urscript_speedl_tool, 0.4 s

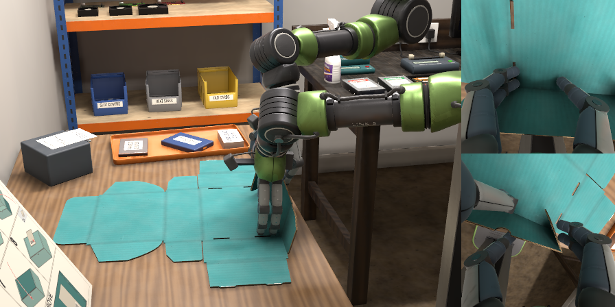R 75 524 1194, -20 97 14, -59 -23 77, 65, tips 0 -44 145, 12 37 146, -12 40 146. L 55 576 1079, -8 100 -2, -7 1 100, 60, tips 0 39 145, 12 -37 147, -12 -38 147. Base. Camera 596, -1 38 92, 100 2 0

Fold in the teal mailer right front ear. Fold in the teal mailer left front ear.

speedl(in_tool([0.057, 0.049, -0.048, 0.14, -0.10, 0.44]), a=5) # right
rq_move(163) # right
set_thumb([0.000, 0.040, -0.001]) # right
set_index([0.000, -0.025, -0.003]) # right
set_middle([0.000, -0.031, 0.001]) # right
speedl(in_tool([0.002, -0.003, -0.032, -0.01, 0.00, 0.02]), a=5) # left
rq_move(130) # left
set_thumb([0.000, 0.000, 0.000]) # left
set_index([0.000, 0.000, 0.000]) # left
set_middle([0.000, 0.000, 0.000]) # left
set_base([0.000, 0.000, 0.000])
